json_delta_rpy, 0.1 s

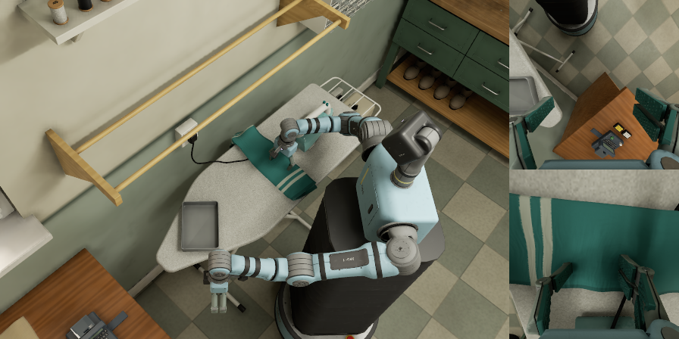R 288 -389 901, 1 -1 -100, 71 -70 1, 78. L 552 212 1056, 0 0 -100, 0 100 0, 120. Camera 568 733 2571, -8 -54 -84, -100 4 7

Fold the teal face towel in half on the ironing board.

{"right": {"position": {"x": -3.4, "y": 3.4, "z": -0.3}, "grip": 0.64}}
